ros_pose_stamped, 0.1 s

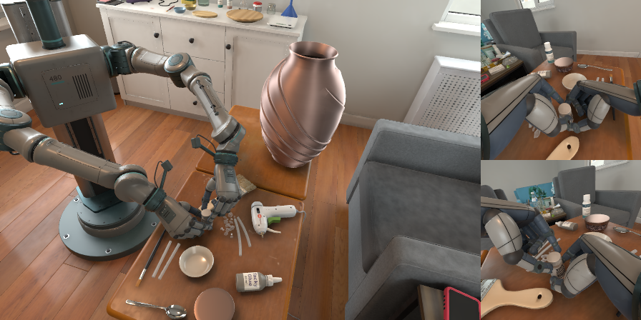R 757 123 18, 13 72 -68, 98 -17 1, 12, tips 15 25 121, 15 67 123, 6 36 86, -9 31 78, -18 32 70. L 758 131 55, -9 -48 -87, -98 18 0, 12, tips 15 -26 122, 15 -70 123, 6 -36 87, -9 -31 78, -18 -32 71. Camera 1169 -124 661, -57 49 -65, 62 78 5
right_pose: {position: {x: 0.7568, y: 0.1230, z: 0.0184}, orientation: {x: -0.702, y: -0.591, z: -0.307, w: 0.253}}
right_gripper: {position: 0.0117}
right_thumb: {thumb_x: 0.0149, thumb_y: 0.0247, thumb_z: 0.1213}
right_index: {index_x: 0.0151, index_y: 0.0667, index_z: 0.1226}
right_middle: {middle_x: 0.0060, middle_y: 0.0362, middle_z: 0.0862}
right_ring: {ring_x: -0.0087, ring_y: 0.0311, ring_z: 0.0779}
right_little: {little_x: -0.0181, little_y: 0.0323, little_z: 0.0698}
left_pose: {position: {x: 0.7578, y: 0.1315, z: 0.0550}, orientation: {x: 0.618, y: -0.745, z: 0.163, w: 0.193}}
left_gripper: {position: 0.0120}
left_thumb: {thumb_x: 0.0154, thumb_y: -0.0260, thumb_z: 0.1215}
left_index: {index_x: 0.0154, index_y: -0.0699, index_z: 0.1229}
left_middle: {middle_x: 0.0059, middle_y: -0.0361, middle_z: 0.0868}
left_ring: {ring_x: -0.0090, ring_y: -0.0312, ring_z: 0.0781}
left_little: {little_x: -0.0185, little_y: -0.0323, little_z: 0.0705}

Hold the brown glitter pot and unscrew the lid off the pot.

right_pose: {position: {x: 0.7566, y: 0.1230, z: 0.0184}, orientation: {x: -0.702, y: -0.591, z: -0.307, w: 0.253}}
right_gripper: {position: 0.0002}
right_thumb: {thumb_x: 0.0169, thumb_y: 0.0417, thumb_z: 0.1163}
right_index: {index_x: 0.0181, index_y: 0.0477, index_z: 0.1186}
right_middle: {middle_x: 0.0060, middle_y: 0.0352, middle_z: 0.0842}
right_ring: {ring_x: -0.0087, ring_y: 0.0301, ring_z: 0.0749}
right_little: {little_x: -0.0171, little_y: 0.0323, little_z: 0.0688}
left_pose: {position: {x: 0.7576, y: 0.1313, z: 0.0550}, orientation: {x: 0.618, y: -0.745, z: 0.163, w: 0.193}}
left_gripper: {position: 0.0084}
left_thumb: {thumb_x: 0.0154, thumb_y: -0.0290, thumb_z: 0.1225}
left_index: {index_x: 0.0154, index_y: -0.0670, index_z: 0.1229}
left_middle: {middle_x: 0.0058, middle_y: -0.0362, middle_z: 0.0870}
left_ring: {ring_x: -0.0092, ring_y: -0.0309, ring_z: 0.0774}
left_little: {little_x: -0.0181, little_y: -0.0320, little_z: 0.0705}
